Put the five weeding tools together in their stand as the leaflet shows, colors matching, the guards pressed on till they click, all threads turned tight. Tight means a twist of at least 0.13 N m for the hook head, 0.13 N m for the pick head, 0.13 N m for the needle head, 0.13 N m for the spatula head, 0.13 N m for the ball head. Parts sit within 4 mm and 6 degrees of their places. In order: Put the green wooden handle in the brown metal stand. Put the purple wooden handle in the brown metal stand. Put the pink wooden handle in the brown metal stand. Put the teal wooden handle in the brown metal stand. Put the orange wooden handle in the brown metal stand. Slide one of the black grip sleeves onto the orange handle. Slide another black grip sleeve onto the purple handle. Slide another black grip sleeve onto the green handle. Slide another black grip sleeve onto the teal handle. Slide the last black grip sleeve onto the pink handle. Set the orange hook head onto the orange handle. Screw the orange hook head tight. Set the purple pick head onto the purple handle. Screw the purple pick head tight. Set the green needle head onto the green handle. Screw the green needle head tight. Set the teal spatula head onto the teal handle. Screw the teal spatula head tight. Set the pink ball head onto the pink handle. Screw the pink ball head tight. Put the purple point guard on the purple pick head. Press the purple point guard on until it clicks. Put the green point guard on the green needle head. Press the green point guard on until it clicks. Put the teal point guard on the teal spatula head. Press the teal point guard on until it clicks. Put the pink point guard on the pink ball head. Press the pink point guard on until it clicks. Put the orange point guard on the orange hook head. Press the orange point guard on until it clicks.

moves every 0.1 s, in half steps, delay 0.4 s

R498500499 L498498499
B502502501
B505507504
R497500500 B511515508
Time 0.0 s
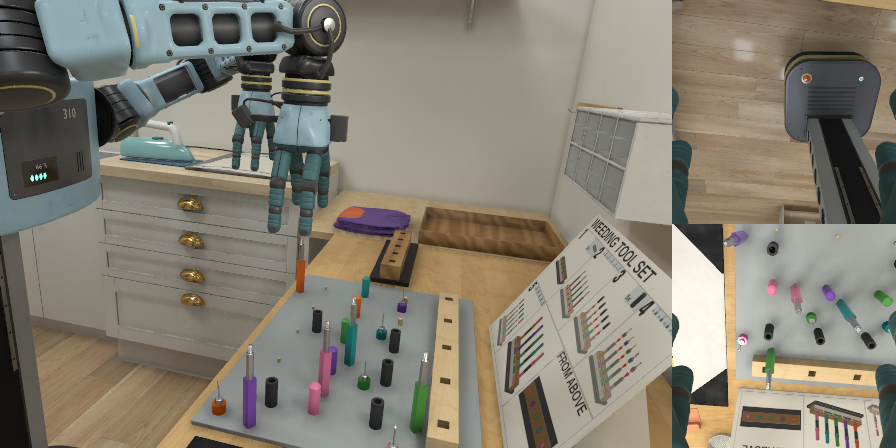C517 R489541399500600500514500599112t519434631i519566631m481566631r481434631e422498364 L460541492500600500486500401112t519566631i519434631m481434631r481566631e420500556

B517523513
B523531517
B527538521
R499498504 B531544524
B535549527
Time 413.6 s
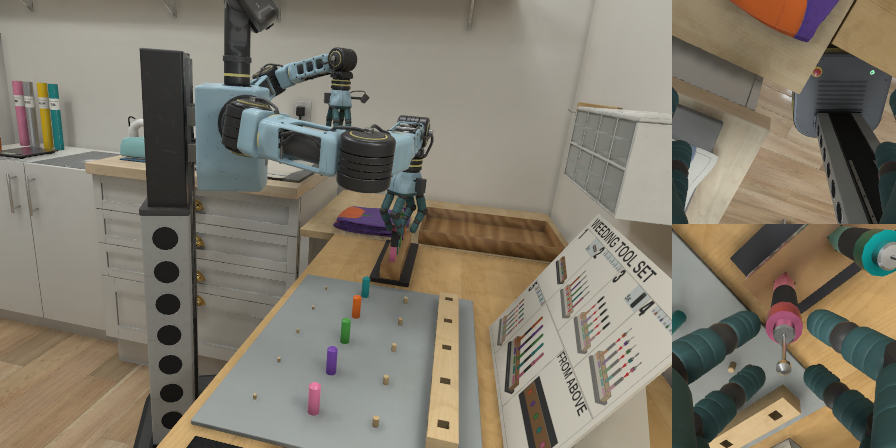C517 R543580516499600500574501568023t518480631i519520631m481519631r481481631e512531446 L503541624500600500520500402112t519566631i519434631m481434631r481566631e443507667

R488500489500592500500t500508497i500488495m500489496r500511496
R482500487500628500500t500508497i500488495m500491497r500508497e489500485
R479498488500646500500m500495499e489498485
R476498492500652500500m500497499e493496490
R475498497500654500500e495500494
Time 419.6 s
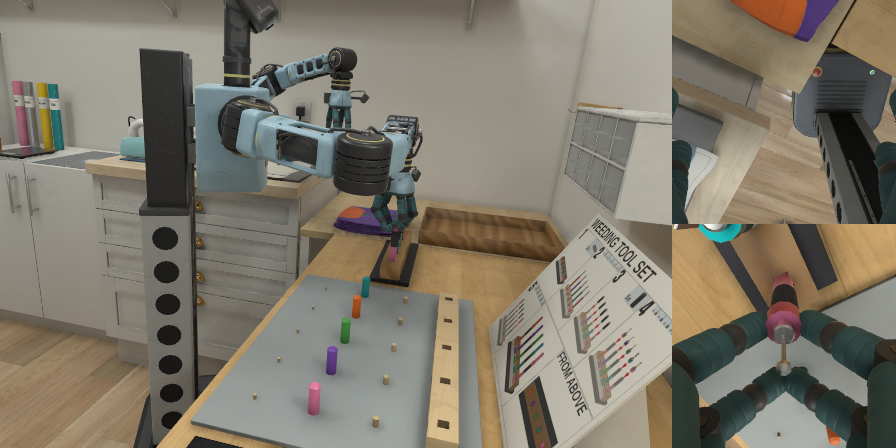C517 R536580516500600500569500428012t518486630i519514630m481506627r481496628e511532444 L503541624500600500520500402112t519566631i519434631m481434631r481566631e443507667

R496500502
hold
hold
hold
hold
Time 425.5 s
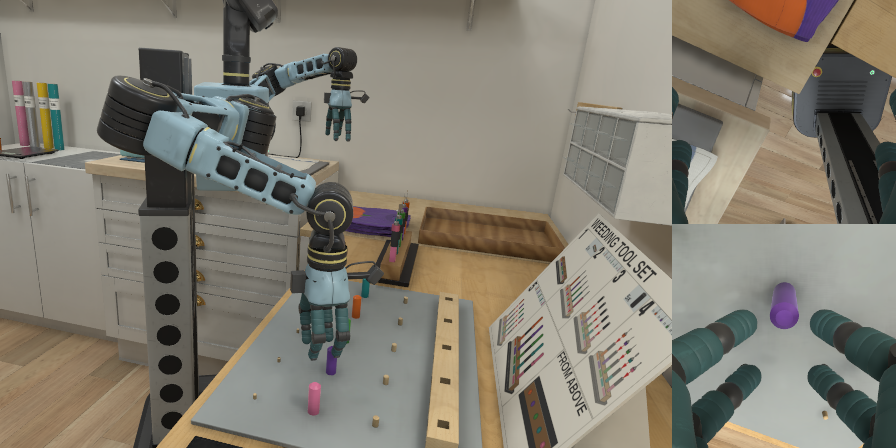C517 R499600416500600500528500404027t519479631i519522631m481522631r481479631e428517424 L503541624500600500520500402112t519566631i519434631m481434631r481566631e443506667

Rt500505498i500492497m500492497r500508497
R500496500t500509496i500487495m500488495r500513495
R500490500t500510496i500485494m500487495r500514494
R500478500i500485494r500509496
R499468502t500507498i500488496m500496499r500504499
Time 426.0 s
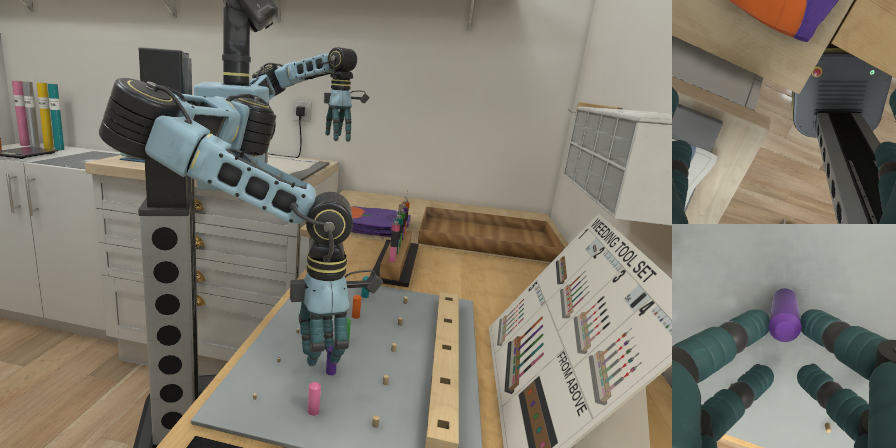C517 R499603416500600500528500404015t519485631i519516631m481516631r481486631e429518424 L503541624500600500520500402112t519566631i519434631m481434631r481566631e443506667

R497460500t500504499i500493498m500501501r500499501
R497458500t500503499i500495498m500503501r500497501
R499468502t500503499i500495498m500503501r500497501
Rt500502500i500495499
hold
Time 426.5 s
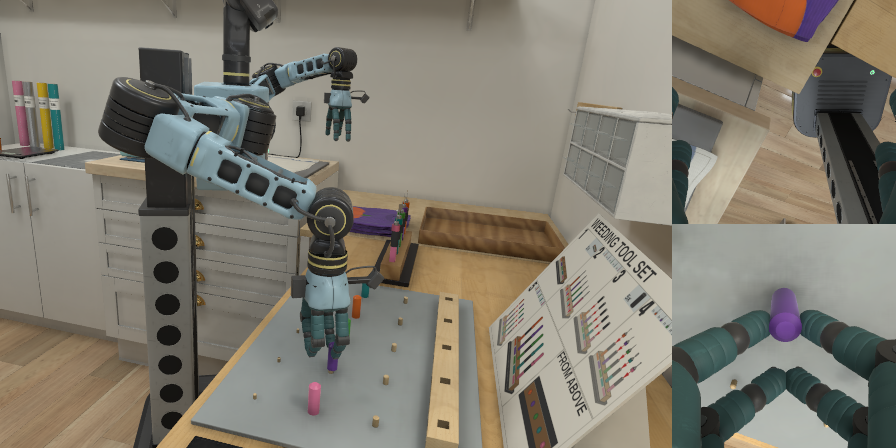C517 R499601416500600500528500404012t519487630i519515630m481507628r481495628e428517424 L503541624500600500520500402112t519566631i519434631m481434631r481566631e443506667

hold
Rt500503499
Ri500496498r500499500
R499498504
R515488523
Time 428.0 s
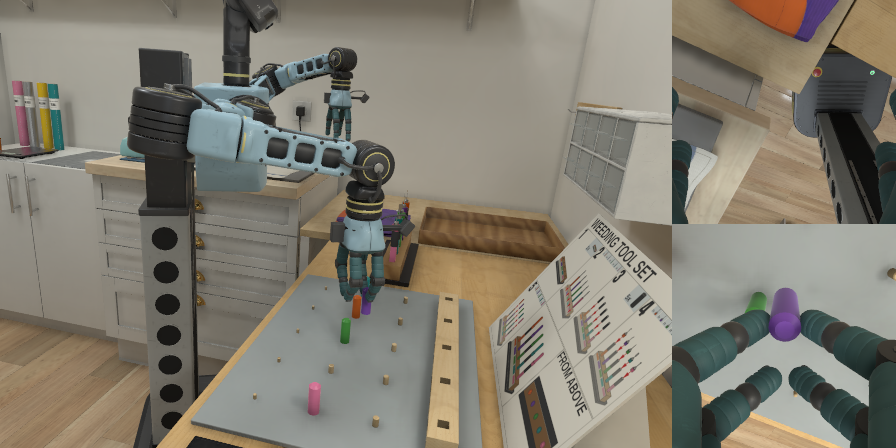C517 R514584438500600500528500404013t519486631i519516631m481510629r481491629e439519420 L503541624500600500520500402112t519566631i519434631m481434631r481566631e443507667

R560448647t500504499i500493498
R554450650501498498500m500501501r500499501
R552452653t500503499i500494498
R548454656501496498500m500502500r500498500e657510579
R543456656i500495499m500502501r500498501
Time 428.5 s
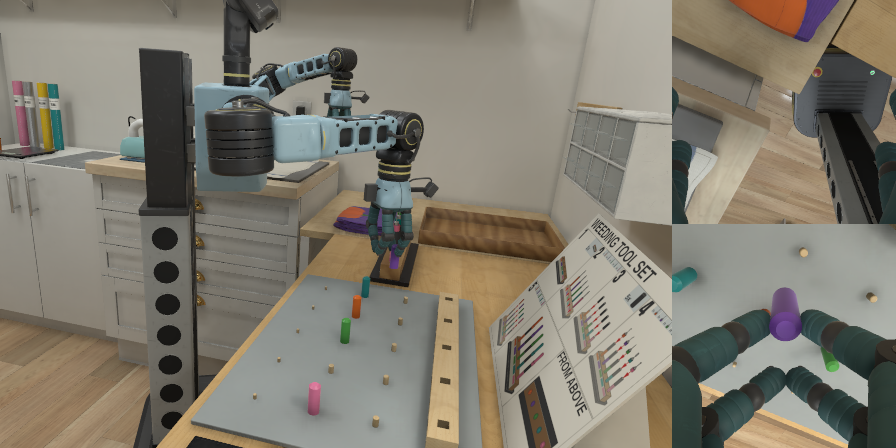C517 R528574466500600499530500405013t519487631i519515631m481509629r481493629e465523418 L503541624500600500520500402112t519566631i519434631m481434631r481566631e443507667

R539456659t500502500i500496499m500503501r500497501
R533460659m500502501
R529462661501498498500e608480627 Le500500500
R525466661i500496499e590464632
R521472663501496498500t500502499i500497499m500501500r500499500e575462635
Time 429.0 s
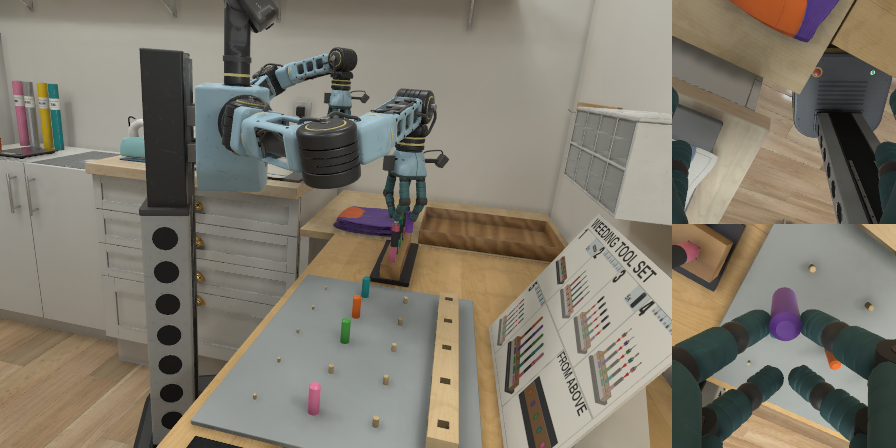C517 R539565495500600499531500405013t519486631i519516631m481511630r481491630e497527430 L503541624500600500520500402112t519566631i519434631m481434631r481566631e443506667

R515478664m500502500e562466643
R511486663r500498500e550476649
R509492659t500501499e535482646
R503500640503498500500t500502499i500496499m500499500r500501500
R500504616t500504499i500494498m500497499r500503499
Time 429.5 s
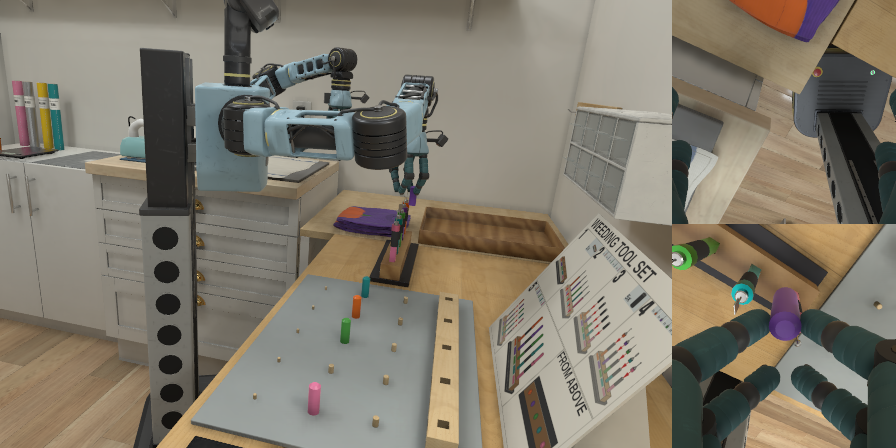C517 R545558527500600499533499405014t519486631i519516631m481512630r481490630e518522455 L503541624500600500520500402112t519566631i519434631m481434631r481566631e443506667

R500504579t500506498i500491497m500493498r500507498
R500504547i500490496
R500502520i500491497m500497499r500503499
Rt500503499i500494498m500502501r500499501
Ri500495498r500498501
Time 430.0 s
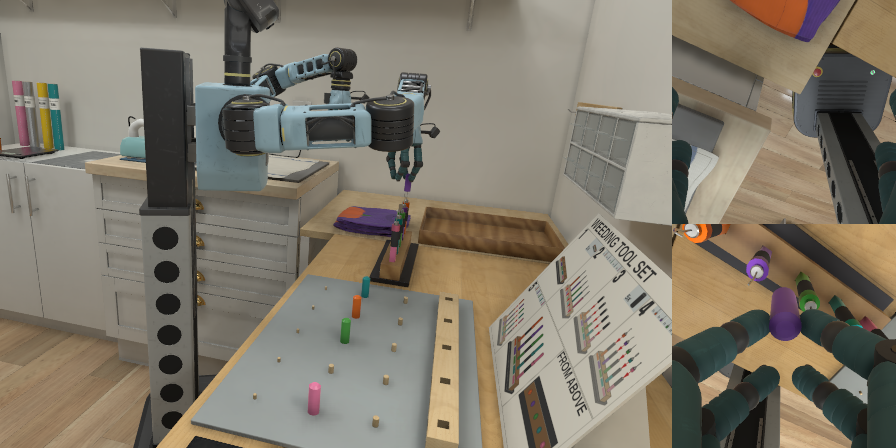C517 R546557556499600499534499406013t519486631i519516631m481512630r481490630e525519482 L503541625500600500520500402112t519566631i519434631m481434631r481566631e443506667

R498500499t500502500i500496499m500503501r500497501
R498500499501500498500i500497499m500503501r500497501
Rt500502500m500503501r500497501
Ri500497499
Rt500502499i500498499r500498500
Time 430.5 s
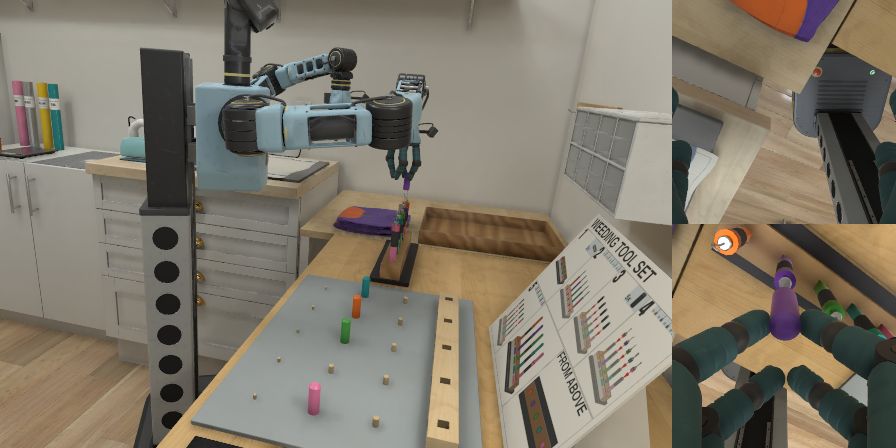C517 R546557560500600500534500406013t519486631i519515631m481510630r481492629e525518488 L503541624500600500520500402112t519566631i519434631m481434631r481566631e443506667

Rm500501500r500498500
Rt500501499m500501500
hold
Rt500503500i500495499m500499500r500502500
Rt500504499i500493498m500497499r500504499
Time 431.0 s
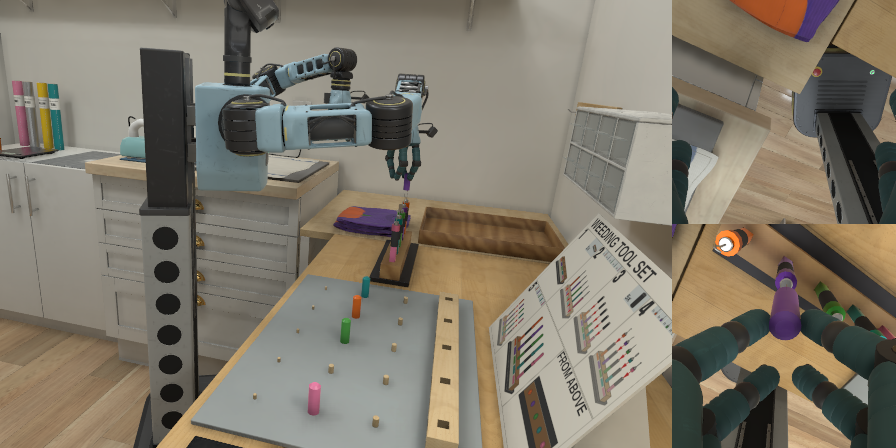C517 R546557560500600500534500406014t519486631i519516631m481513630r481489630e525519488 L503541625500600500520500402112t519566631i519434631m481434631r481566631e443506667

hold
Rt500504498m500497499
Rm500499500
Rt500503499i500495499r500499500
Rt500502500i500496499m500502501
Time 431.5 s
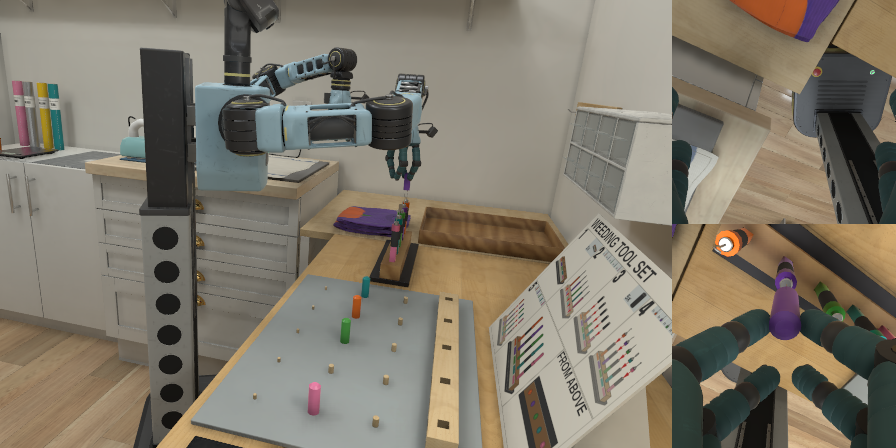C517 R546557560500600500534500406013t519486632i519515631m481512630r481490630e525519488 L503541625500600500520500402112t519566631i519434631m481434631r481566631e443506667

R498498496r500498501
R497498493i500497499r500498501
Rt500502499m500502500
hold
Rr500499500
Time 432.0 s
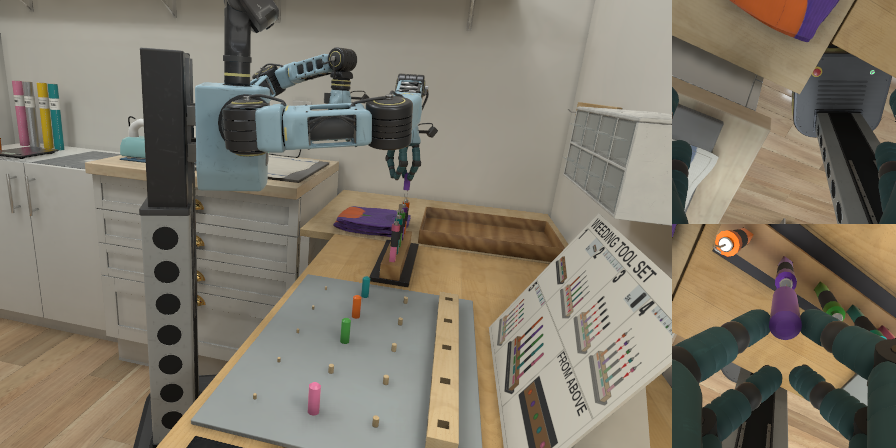C517 R546557560500600500534500406013t519486631i519516631m481511630r481491630e525519488 L503541625500600500520500402112t519566631i519434631m481434631r481566631e443506667

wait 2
Ri500496499m500499500
Rt500503499r500501500
Ri500495499m500498500
Rm500499500
hold
Rt500502499i500496498m500501500
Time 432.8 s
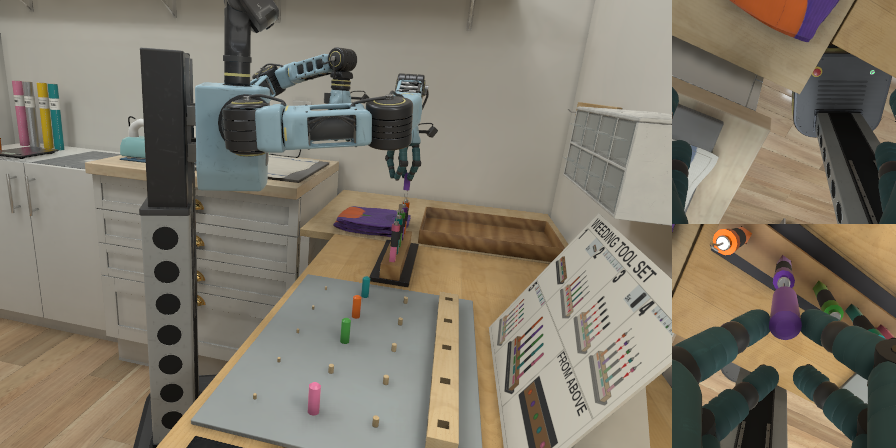C517 R546557560500600500534500406014t519486631i519516631m481513630r481489630e525519487 L503541625500600500520500402112t519566631i519434631m481434631r481566631e443506667

Rr500499500
Rt500502500i500497499
hold
R497502498t500504499i500495498m500498499r500502499
R497504498t500503499i500495499m500499500r500501500
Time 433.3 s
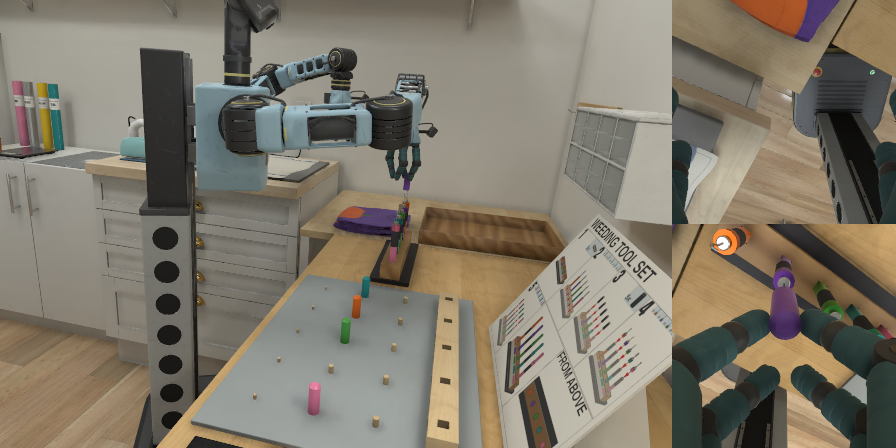C517 R546557560500600500534500406013t519486631i519515632m481512630r481490630e525519487 L503541625500600500520500402112t519566631i519434631m481434631r481566631e443506667

R497510498i500496499
R497514498t500502499m500501500r500499500
R498518496i500497499
R498520496t500501499m500501500r500499500
R498526496m500501501
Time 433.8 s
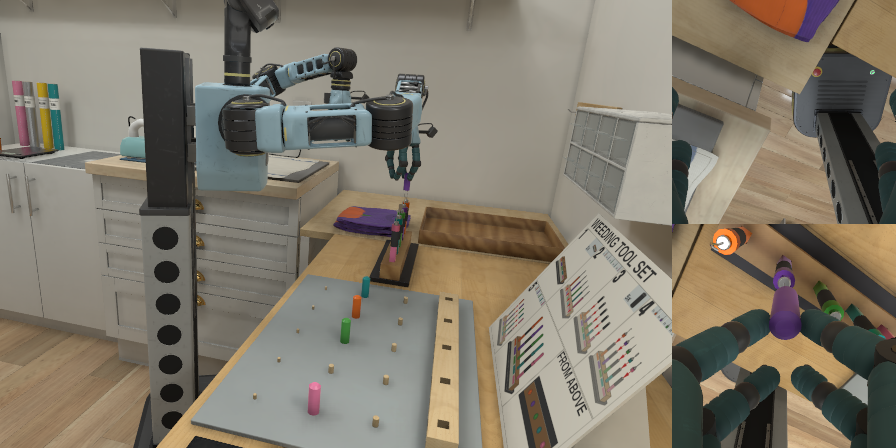C517 R546558560500600500534500406013t519486631i519516631m481512630r481490630e525519487 L503541625500600500520500402112t519566631i519434631m481434631r481566631e443506667

R497530498t500502499i500496498m500499500r500501500
R498532499t500504499i500493498m500497499r500503499
R498530499
R500528497i500494498
R500524497
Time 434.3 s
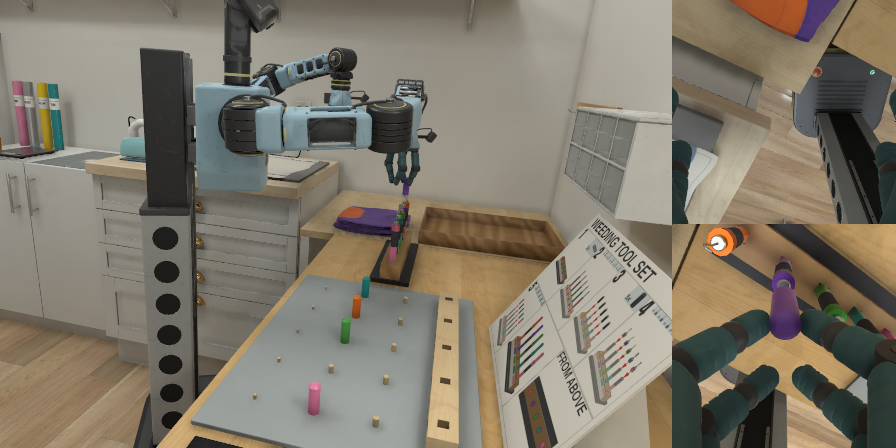C517 R545561559500600500534500406014t519486631i519516631m481513630r481489630e525521487 L503541625500600500520500402112t519566631i519434631m481434631r481566631e443506667

R500520497
R497516498i500495498m500501500r500499500
R497510498i500496499r500499501
Rt500503500m500502501
Ri500496499r500499501
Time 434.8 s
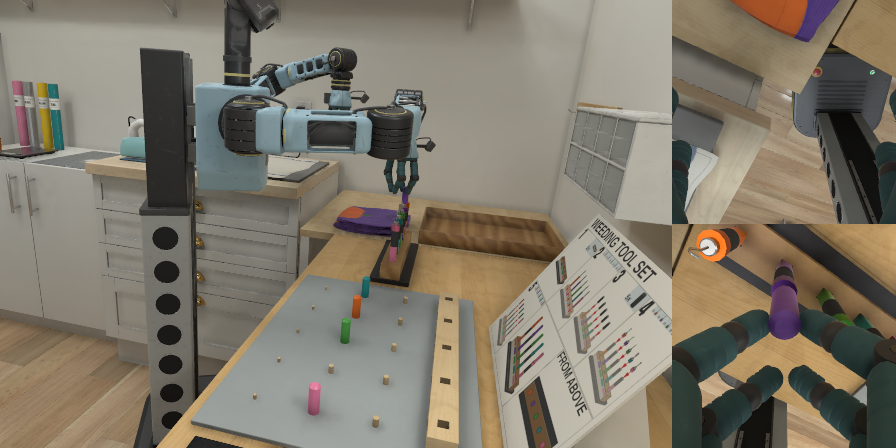C517 R546567560500600500534500406013t519486631i519515631m481510629r481492629e525523486 L503541625500600500520500402112t519566631i519434631m481434631r481566631e443506667

Rt500502499r500499500
Ri500497499r500499500
Rm500501500r500498500
Rt500501499i500498499r500499500
R498502499t500501500i500499500r500501500
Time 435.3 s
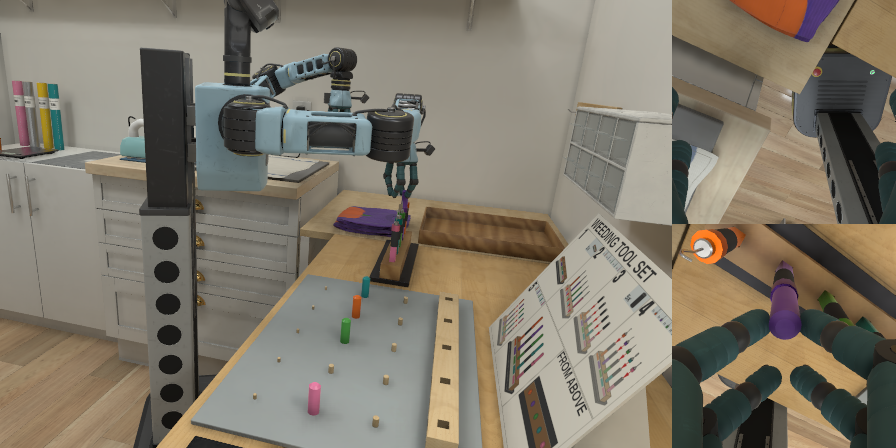C517 R545569560500600500534500406013t519486632i519515631m481512630r481490630e525525486 L503541625500600500520500402112t519566631i519434631m481434631r481566631e443506667

Rt500499500i500501500r500499500
Rt500497500i500503500m500503500r500497500
R500496497t500495500i500505500m500504500r500495500
R500476497i500504500m500504500r500494500
R500458497t500505500i500494500m500497501r500503501
R500460497t500505500i500494500m500497501r500503501
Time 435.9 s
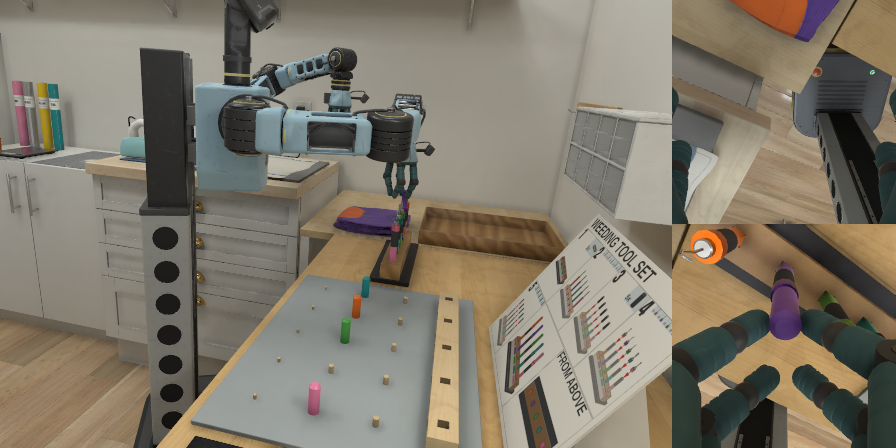C517 R545570560500600500534500406015t519485631i519517631m481513630r481489630e525525486 L503541625500600500520500402112t519566631i519434631m481434631r481566631e443506667

R500476497t500505500i500494500m500496501e499482502
R500492497t500505500i500494500m500495500r500505500
Rt500505500i500494500m500495500r500505500
R498502499t500505500i500494500m500494500r500505500
R497502498t500505500i500494500m500495500r500505500
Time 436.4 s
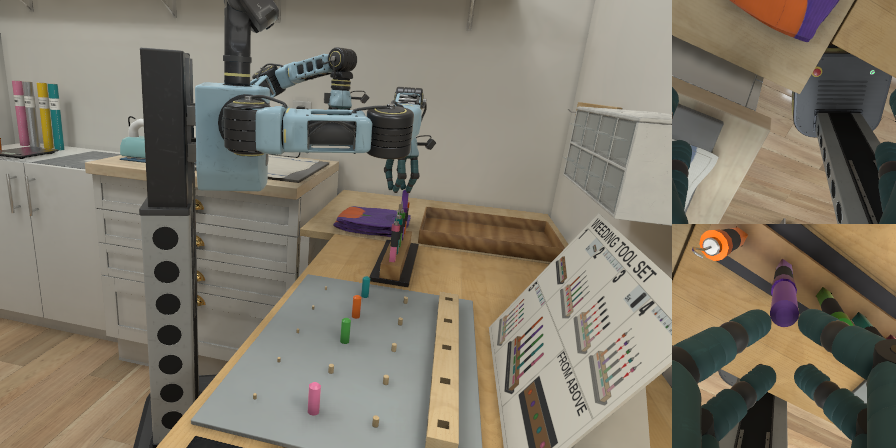C517 R546565560500600500534500406013t519486631i519515632m481514631r481488631e525523487 L503541625500600500520500402112t519566631i519434631m481434631r481566631e443506667

R497506498t500502499i500497499m500498499r500502499
R497512498t500506497i500491496m500491496r500509496
R500518497t500510495i500484492m500484492r500516492
R500524497t500510496
R500526497t500506498i500491496m500492496r500508496
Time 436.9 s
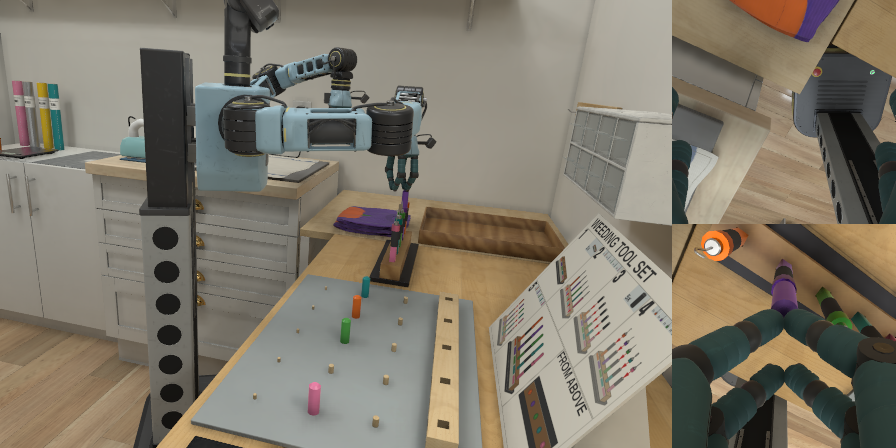C517 R546565560500600500534500406000t519493631i519507632m481507632r481493631e525521487 L503541625500600500520500402112t519566631i519434631m481434631r481566631e443506667

R500528497
hold
R500524497r500508497
R500510497
R500496497t500505499i500491497m500492497
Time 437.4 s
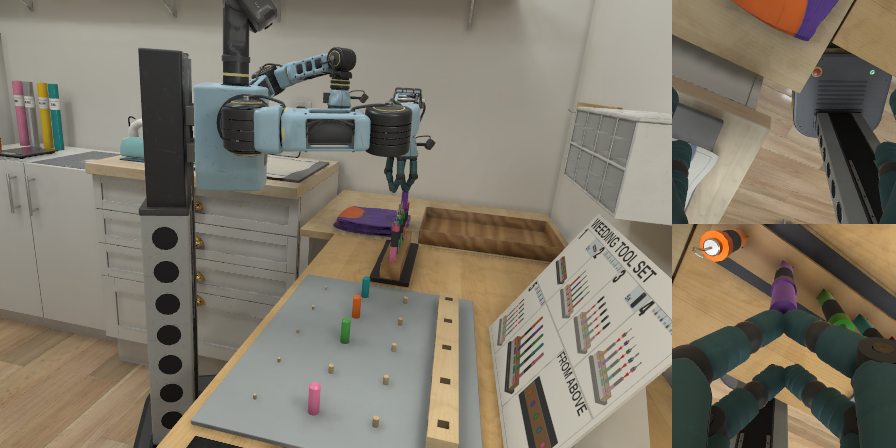C517 R545566560502600501534500406000t519494630i519506631m481506631r481495631e525522486 L503541624500600500520500402112t519566631i519434631m481434631r481566631e443506667

R500492497t500501500i500496498m500497498r500503498
R500490497t500492501i500505500m500506500r500494500
Rt500487500i500511500m500512500r500487500
Ri500512500
R497498498
